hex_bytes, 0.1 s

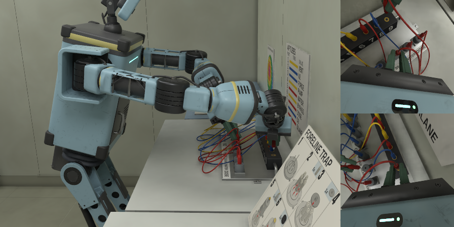R 332 467 1283, 18 79 59, 95 1 -30, 12. L 214 469 1361, 38 79 -49, -80 2 -59, 12. Base. Camera 570, -1 26 96, 100 5 0

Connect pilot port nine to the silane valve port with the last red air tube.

7E8801832800800800FF67D37F58307F27E97F5FFF800800800
